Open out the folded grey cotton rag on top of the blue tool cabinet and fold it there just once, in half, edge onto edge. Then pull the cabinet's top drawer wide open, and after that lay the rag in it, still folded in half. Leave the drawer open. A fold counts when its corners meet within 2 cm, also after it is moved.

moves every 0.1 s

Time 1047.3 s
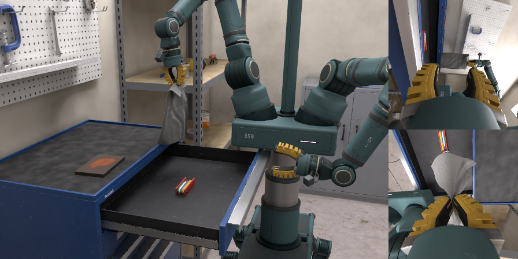C516 R486560602516599495406517531001e528471662 L566608535406491531509400497052e648535517

R492506450
R492507451
R492508452
R491509454
R490510457
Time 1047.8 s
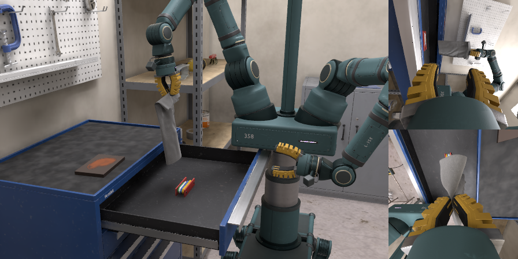C516 R481564577517598495406517531001e515471641 L566608535405491531509400497052e648535517

R490511459
R489512462
R488514463
R488514465
R488514466
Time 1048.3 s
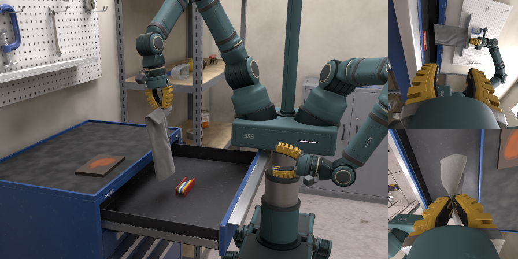C516 R475571557517598495406517531001e506476621 L566608535406491531509400497052e648535517

R488514466
R488515466
R488515466
R488515466
R488515467
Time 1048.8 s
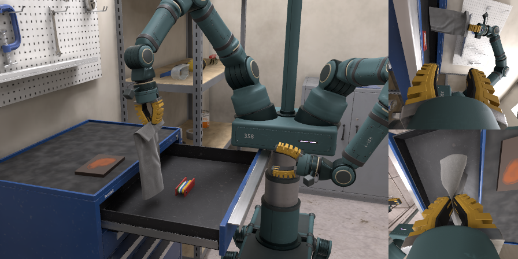C516 R469579540517598495406517531001e500485604 L566608535406491531509400497052e648535517

R488514468
R490512472
R493509479
R495506486
hold
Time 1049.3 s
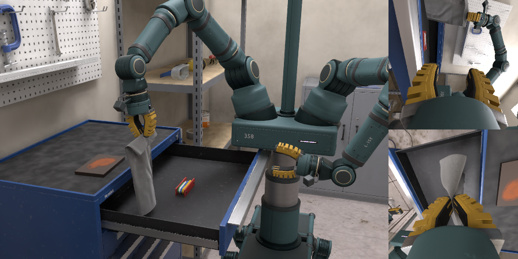C516 R465584528517598495406517531001e496493592 L566608535406491531509400497052e648535517

hold
hold
hold
hold
hold
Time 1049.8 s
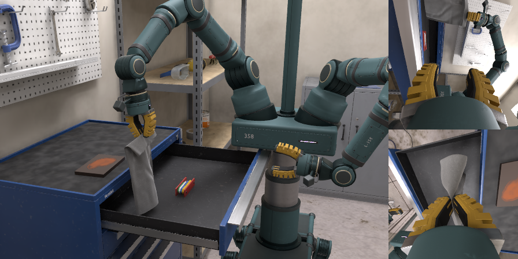C516 R465584528516598495406517531001e496494592 L566608535406491531509400497052e648535517

hold
hold
hold
hold
hold
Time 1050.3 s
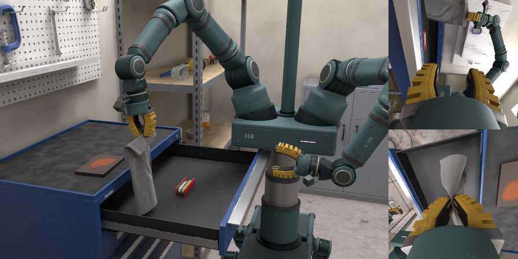C516 R465584528516598495406517531001e496494592 L566608535406491531509400497052e648535517

hold
hold
hold
hold
hold
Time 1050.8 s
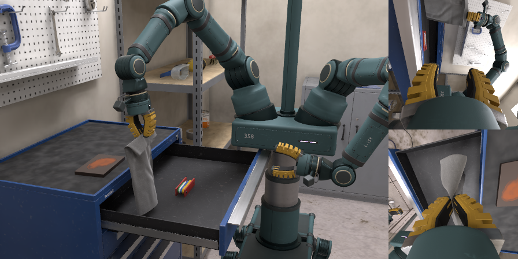C516 R465584528516598495406517531001e496494592 L566608535406491531509400497052e648535517

hold
hold
hold
hold
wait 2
R504508498499500497500
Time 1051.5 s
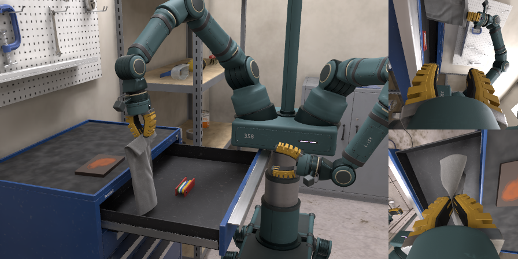C516 R465584528517598495406518531001e496494592 L566608535406491531509400497052e648535517

R508516497498500494500
R515520495497501491500
R522519493497501490500
R529519491497500489500
R531518490496500489500
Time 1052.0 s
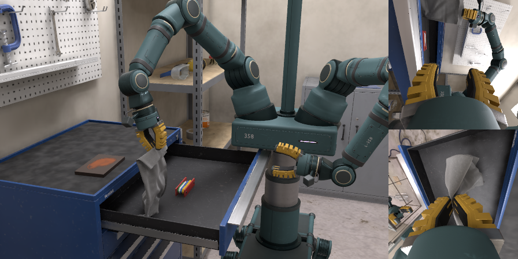C516 R474593525531595490410532530001e493498590 L566608535406491531509400497052e648535517

R532521489496500490500
R531525490497500491500
R531527490497500491500
R530527490497500492500
R530529491498500493500
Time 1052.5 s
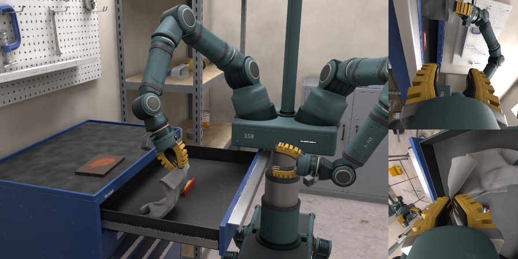C516 R490606520546587485417549528001e489506585 L566608535406491531509400497052e648535517

R529529491498500494500
R529530491498500494500
R528530491498500494500
R527528491498500495500
R526527492498500495500
